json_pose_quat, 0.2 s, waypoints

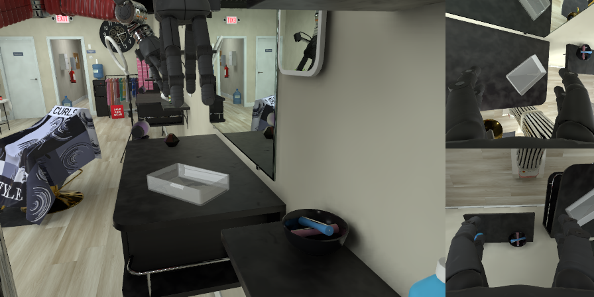R 465 -133 278, 0 0 -100, 0 100 0, 126, tips 18 -74 147, 18 74 147, -18 74 147, -18 -74 147. L 490 376 250, 43 -27 -86, 3 -95 32, 126, tips 18 74 147, 18 -74 147, -18 -74 147, -18 74 147. Camera 411 -580 318, 22 94 -27, 97 -24 -2
{"right": {"position": [0.465, -0.133, 0.278], "rotation": [0.002, 0.000, 1.000, 0.000], "gripper": 0.126, "thumb": [0.018, -0.074, 0.147], "index": [0.018, 0.074, 0.147], "middle": [-0.018, 0.074, 0.147], "ring": [-0.018, -0.074, 0.147]}, "left": {"position": [0.490, 0.376, 0.250], "rotation": [0.153, 0.963, 0.051, 0.214], "gripper": 0.126, "thumb": [0.018, 0.074, 0.147], "index": [0.018, -0.074, 0.147], "middle": [-0.018, -0.074, 0.147], "ring": [-0.018, 0.074, 0.147]}}

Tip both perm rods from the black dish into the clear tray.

{"right": {"position": [0.436, -0.161, 0.278], "rotation": [0.000, 0.000, 1.000, 0.000]}, "left": {"position": [0.494, 0.363, 0.247], "rotation": [0.210, 0.927, 0.075, 0.303]}}
